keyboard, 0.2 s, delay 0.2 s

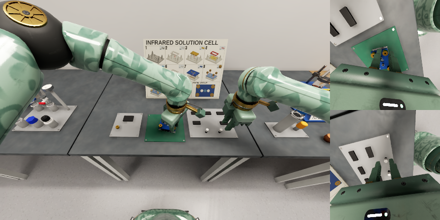R 254 393 265, 0 100 1, -1 1 -100, 24. L 39 416 271, 0 100 1, -62 1 -79, 22. Base. Head 1 49. Camera 461, 0 75 66, 100 0 0

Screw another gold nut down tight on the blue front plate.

L> x14
